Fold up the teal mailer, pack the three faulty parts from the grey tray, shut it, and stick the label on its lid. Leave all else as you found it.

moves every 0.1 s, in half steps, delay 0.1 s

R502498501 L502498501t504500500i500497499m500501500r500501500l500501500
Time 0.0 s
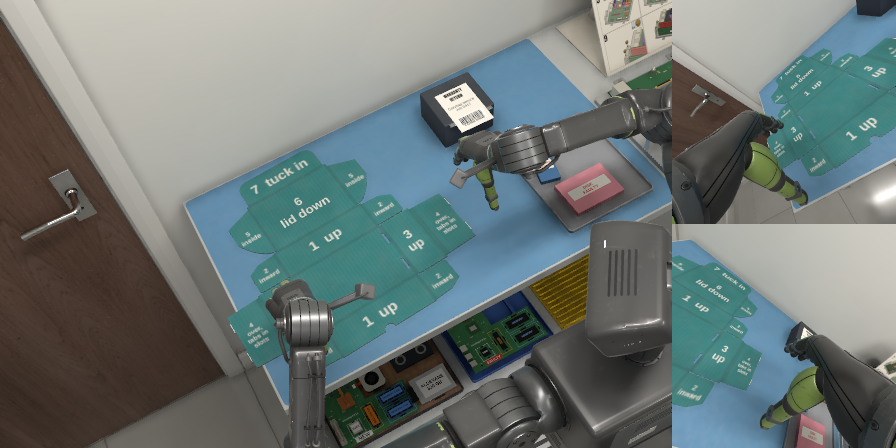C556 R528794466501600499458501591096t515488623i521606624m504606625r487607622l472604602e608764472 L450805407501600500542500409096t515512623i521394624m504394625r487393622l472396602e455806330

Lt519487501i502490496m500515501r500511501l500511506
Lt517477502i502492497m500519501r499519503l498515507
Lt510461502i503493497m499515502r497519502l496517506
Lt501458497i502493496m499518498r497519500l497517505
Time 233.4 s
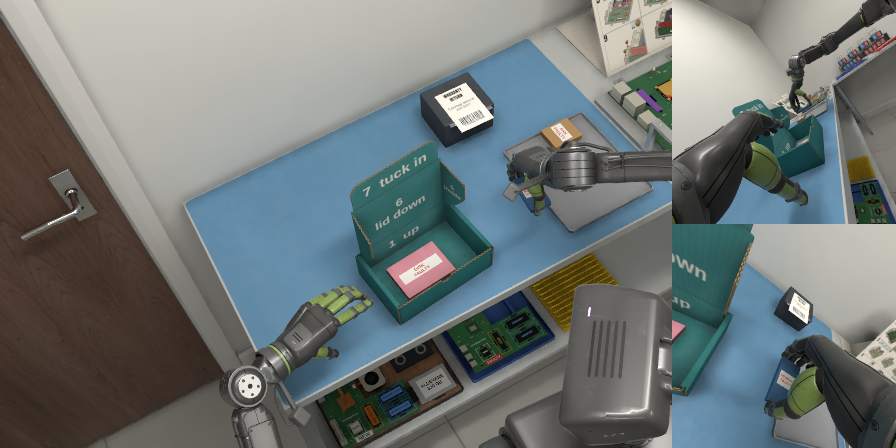C556 R551815470500600500464500593073t515504625i521592626m504592625r488592621l473588610e638767441 L467812407550574545445567451096t515512623i522394624m504394625r488393621l473399604e447825313

R446494411498478499500
R438496417498478499500
R428498428500484500500
R419498442500490500500e406486507
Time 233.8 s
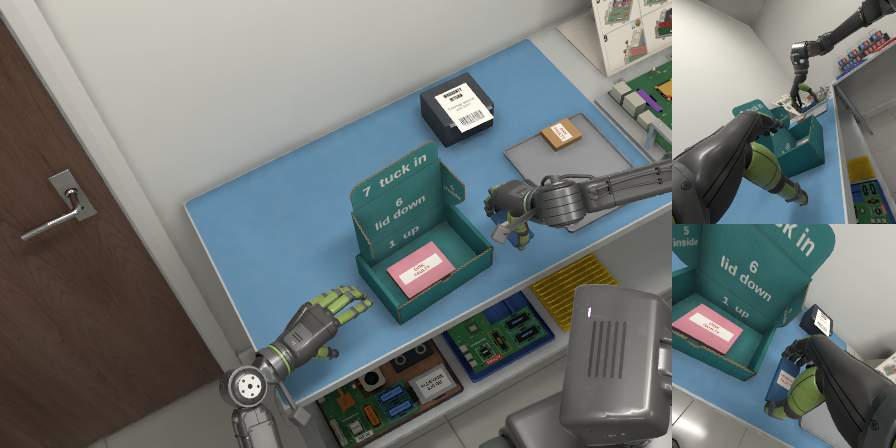C556 R539814451500600500451500587073t515504625i521592626m504592625r488592621l473588610e628765443 L467812407550574545445567451096t515512623i522394624m504394625r488393621l473399604e447826313

R410498454e399488503
R404500464e398490496
R402502476
R402502489
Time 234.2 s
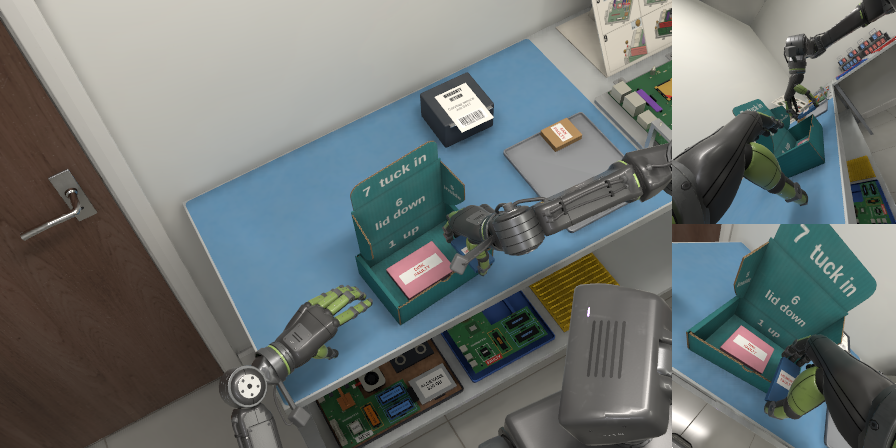C556 R519814440500600500447500585073t515504625i521592626m504592625r488592621l473588610e606763443 L467812407550574545445567451096t515512623i522394624m504394625r488393621l473399604e447825313

R400506501
R408510508
R447508507
R487500502
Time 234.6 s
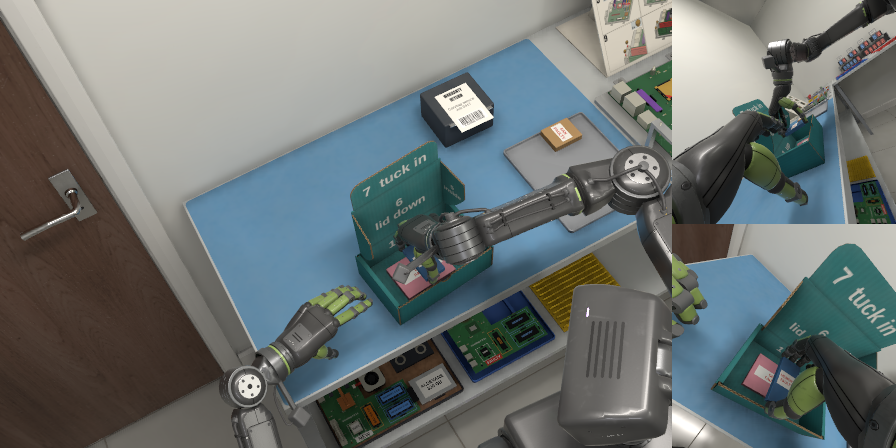C556 R497816440501600500447500585073t515504625i521592626m504592625r488592621l473588610e585765439 L467812407550574545445567451096t515512623i522394624m504394625r488393621l473399604e447825313

Rt498511500i500495500m501496500
hold
R502498501
hold
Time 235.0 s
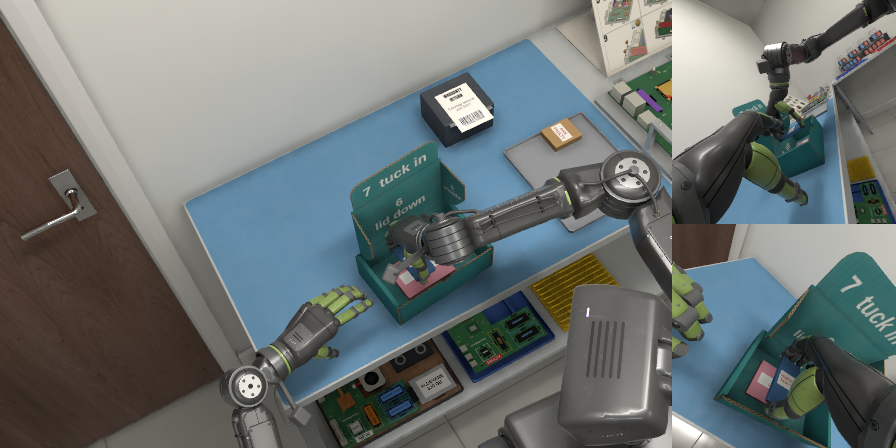C556 R495816440500600500447500585073t515504624i521592626m505592625r488592621l473588610e584765438 L468812407550574545444567451096t515512623i522394624m504394625r488393621l473399604e447825313

R498512506e496502499
R492536516e490514499
R490552518
R494562511
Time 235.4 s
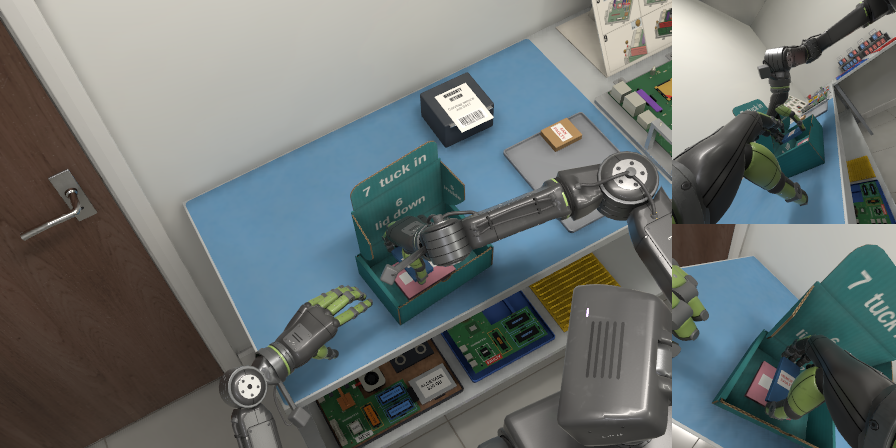C556 R494819441500600500447500585073t514504624i521592626m505592625r488592621l473588610e583767438 L467812407550574545445567451096t515512623i522394624m504394625r488393621l473399604e447826313

R499554504
R502538501
R503520499t500511500
R503508499
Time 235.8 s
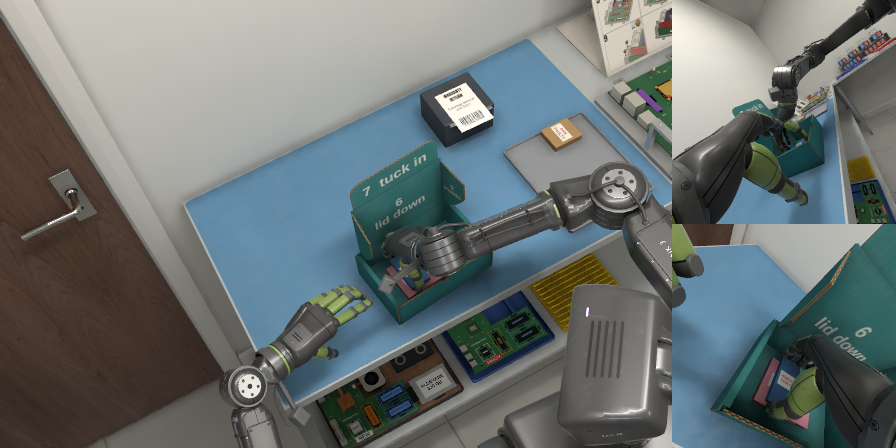C556 R492832443500600500447500585073t514504624i521592626m505592625r488592621l473588610e581774439 L467812407550574545445567451096t515512623i522394624m504394625r488393621l473399604e447825313

hold
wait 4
R504496499
Rt501511500m500497500
hold
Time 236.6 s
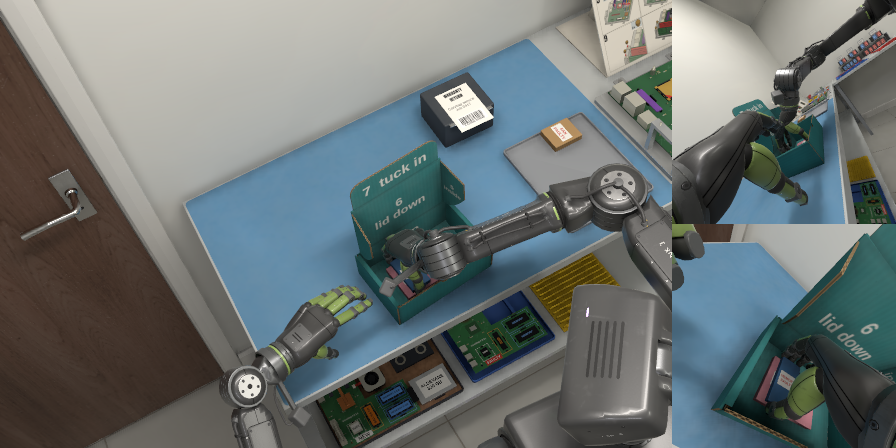C556 R492833443500600500447500585073t514503624i521591626m505592625r488592621l473588610e581774439 L467812407550574545445567451096t515512623i522394624m504394625r488393621l473399604e447825313

hold
Rt500506500i500498500m500498500r500498500l500501500
Rt499500500i500499500m501500500r500501500l500501500
Rt499498500i500502500m500502500r500502500l500502499
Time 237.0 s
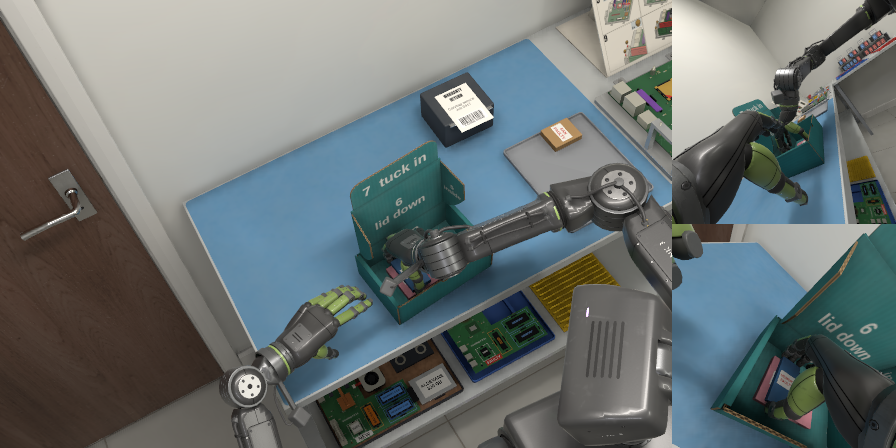C556 R493833443500600500447500585074t515503624i521592626m505592625r488592621l473588609e581774439 L467812407550574545445567451096t515512623i522394624m504394625r488393621l473399604e447825313

Rt499496500i500504500m500504500r500505500l500503499
Rt500493500i500507500m500507500r500506500l500508497
Rt500495500i500504500m499507500
Rl499507497
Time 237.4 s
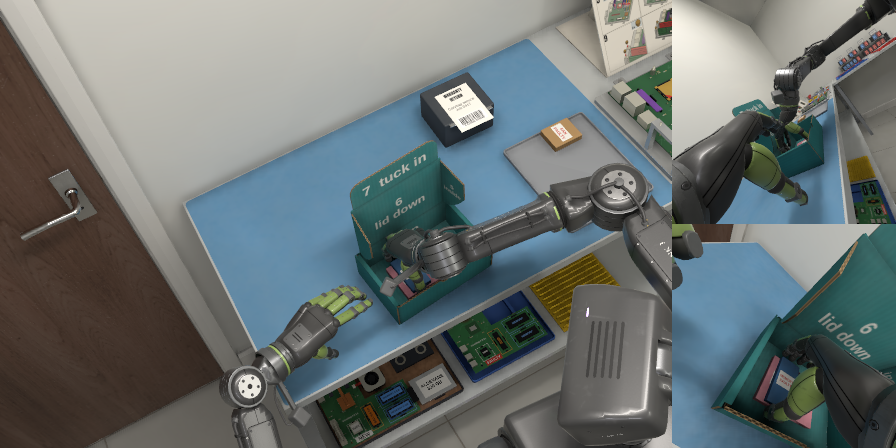C556 R493833443500600500447500585086t515497624i521598626m505597626r488597621l473593608e581774439 L467812407550574545445567451096t515512623i522394624m504394625r488393621l473399604e447825313

Rm499503499
R503484499
R503462499
R513438494e509462499
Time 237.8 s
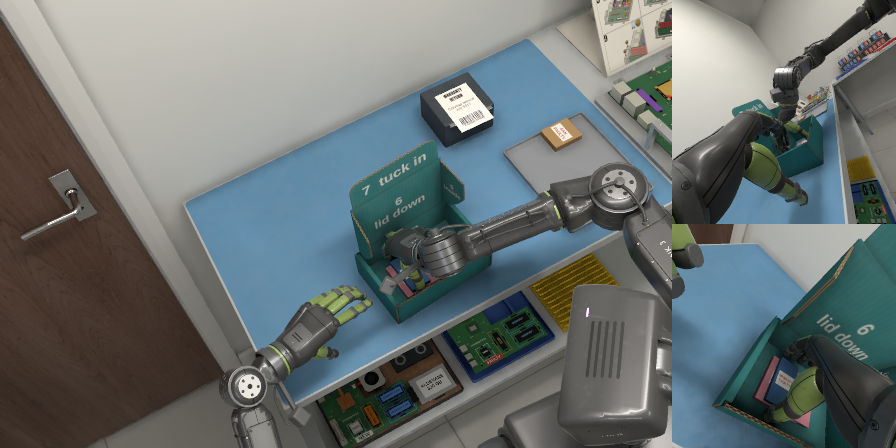C556 R493831443500600500447500585089t515495624i521598626m504601625r488598621l472596606e581774439 L467812407550574545445567451096t515512623i522394624m504394625r488393621l473399604e447826313

R528420487m500499500e523450502
R553424483m500497500
R582450484
R601474491
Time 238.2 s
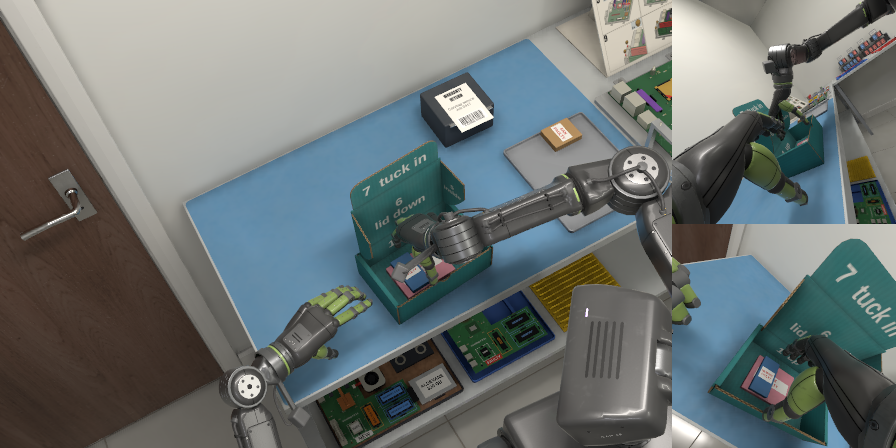C556 R501816441500600501447499585087t515496624i521598626m504599625r488598621l472596606e587765440 L467812407550574545445567451096t515512623i522394624m504394625r488393621l473399604e447826313

R609488496e596488517
R608496506
R603498526
R596500547
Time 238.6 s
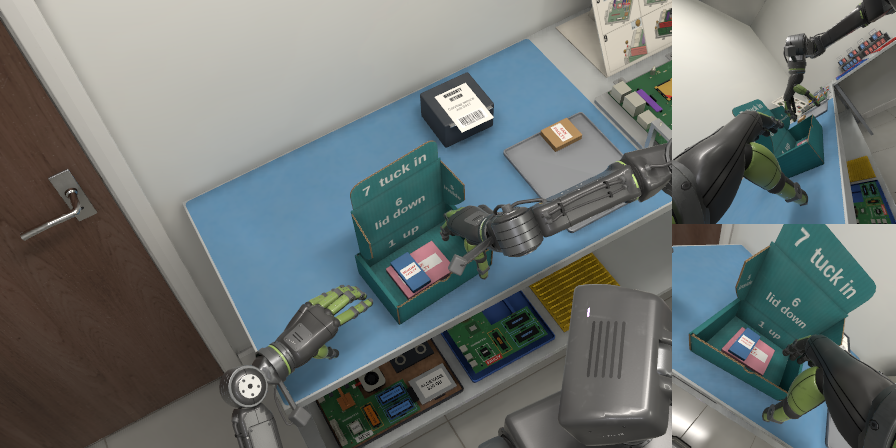C556 R523814441499600501447499585087t515496624i521598626m504598625r488598621l472596606e608762443 L467812407550574545445567451096t515512623i522394624m504394625r488393621l473399604e447826313

R587502560
R579502570e587512488
R570502580e577510485
R561502585e560514485
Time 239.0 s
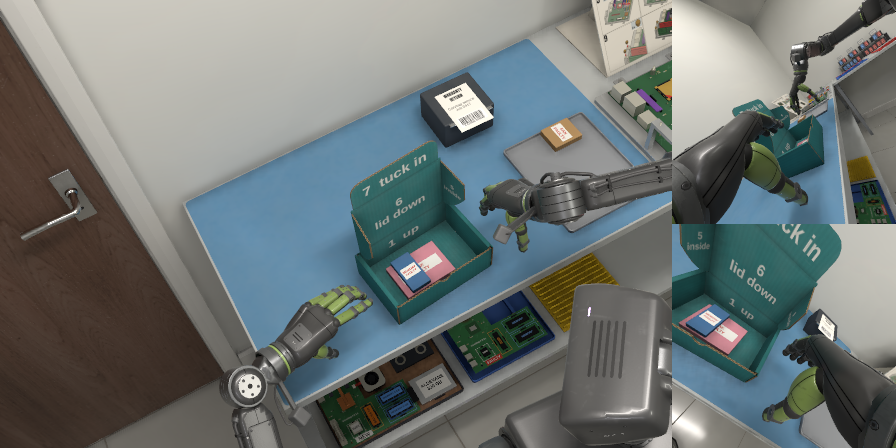C556 R540814453500600500447500585087t515496624i521598626m504598625r488598621l472596606e630766442 L467812407550574545445567451096t515512623i522394624m504394625r488393621l473399604e447826313

R553504584500502500500e544514488
R549504585500504500500
R549502585502506501500
R549502583502506501500
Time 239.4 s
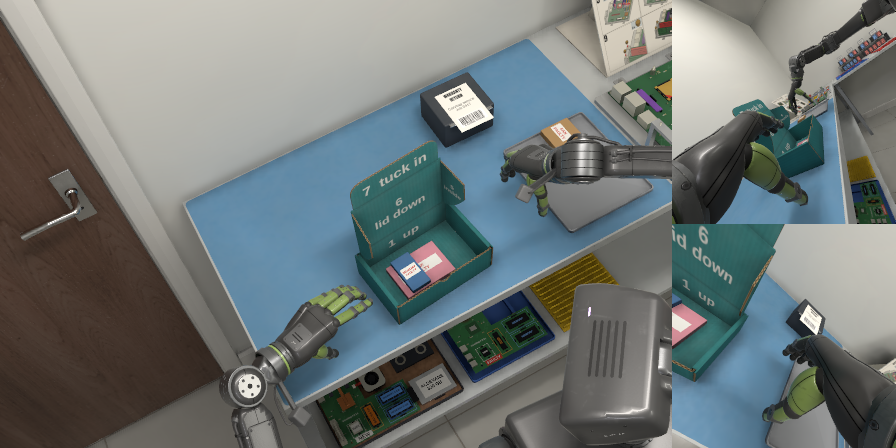C556 R553815475500600500448500586087t515496624i521598626m504598625r488598621l472596606e641769440 L467812407550574545445567451096t515512623i522394624m504394625r488393621l473399604e447825313

R549502583500506500500
R549504585
R549502585502504501500
R549502583502506501500e497500501
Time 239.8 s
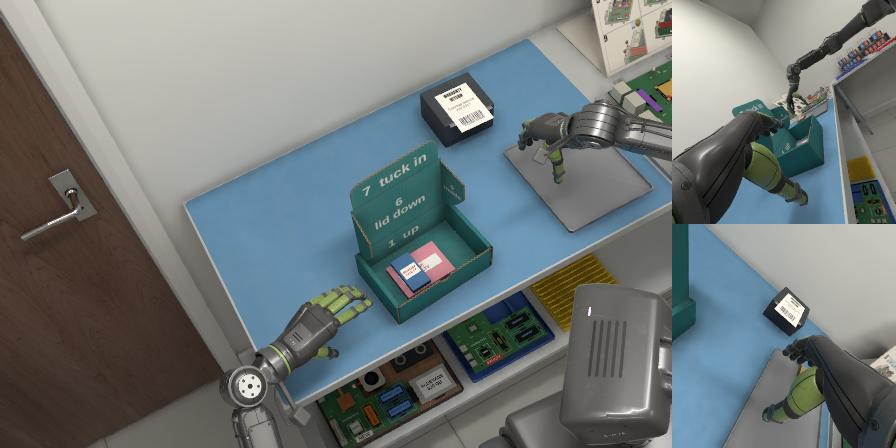C556 R563817494500600499451500587087t515496624i521598626m504598625r488598621l472596606e644771439 L467812407550574545445567451096t515512623i522394624m504394625r488393621l473399604e447825313

R547502582503506499500e487500506
R547502582503504499500
R547506582500504500500
R537520570500504500500
